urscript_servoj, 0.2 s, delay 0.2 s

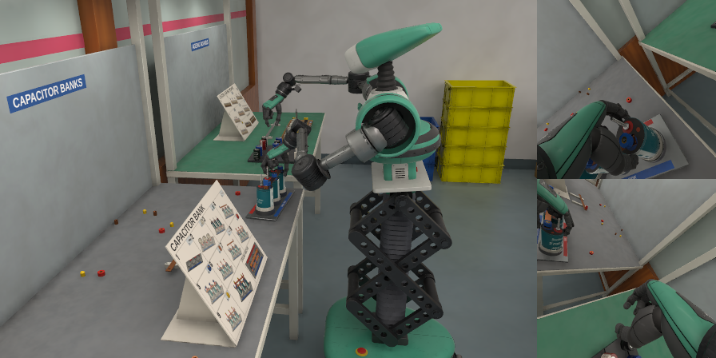R joints 113 77 -109 70 124 -65 -56, 524 -497 223, 1 0 -100, 76 65 1, 16, tips 15 25 124, 15 69 125, 6 44 74, -10 40 66, -21 39 59. L joints 59 0 -74 93 16 -96 75, 448 -144 109, -1 -2 -100, -100 1 1, 54, tips 10 -13 124, 26 -83 125, 6 -80 125, -10 -43 56, -22 -42 51. Torso joints 265. Base. Camera 135 1675 784, 18 -92 -36, -98 -18 -3
servoj([1.9661, 1.3466, -1.9006, 1.2154, 2.1675, -1.1313, -0.9742]) # right
rq_move(212) # right
set_thumb([0.015, 0.025, 0.124]) # right
set_index([0.015, 0.069, 0.125]) # right
set_middle([0.006, 0.044, 0.074]) # right
set_ring([-0.010, 0.040, 0.066]) # right
set_little([-0.021, 0.039, 0.059]) # right
servoj([1.0379, -0.0059, -1.2864, 1.6154, 0.2876, -1.6838, 1.3150]) # left
rq_move(111) # left
set_thumb([0.010, -0.013, 0.124]) # left
set_index([0.026, -0.083, 0.125]) # left
set_middle([0.006, -0.080, 0.125]) # left
set_ring([-0.010, -0.043, 0.056]) # left
set_little([-0.022, -0.042, 0.051]) # left
set_torso([0.265])
set_base([0.000, 0.000, 0.0000])

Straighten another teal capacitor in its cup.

servoj([1.9629, 1.3443, -1.9006, 1.2076, 2.1730, -1.1323, -0.9808]) # right
set_ring([-0.010, 0.040, 0.065]) # right
servoj([1.0326, -0.0481, -1.2854, 1.5749, 0.2566, -1.7393, 1.3843]) # left
rq_move(155) # left
set_thumb([0.025, -0.043, 0.118]) # left
set_index([0.021, -0.066, 0.123]) # left
set_middle([0.006, -0.066, 0.121]) # left
set_little([-0.021, -0.041, 0.051]) # left
set_base([0.000, 0.000, -0.0001])
